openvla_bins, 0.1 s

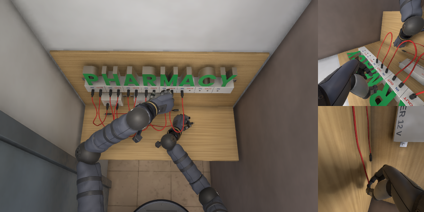R 155 92 1324, 74 9 67, -22 -91 36, 1, tips 14 36 124, 16 58 126, 7 45 63, -10 43 56, -22 42 51. L 2 -41 980, -15 -54 83, -96 -11 -25, 16, tips 15 -25 124, 15 -69 125, 7 -43 74, -10 -41 66, -22 -39 59. Base. Camera 1287, 0 -39 -92

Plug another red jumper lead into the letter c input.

128 128 128 128 128 128 0 128 128 128 128 128 128 128 128 128 128 128 128 128 128 128 128 128 128 128 128 128 44 128 128 128 128 128 128 128 128 128 128 128 128 128 128 128 128 128 128
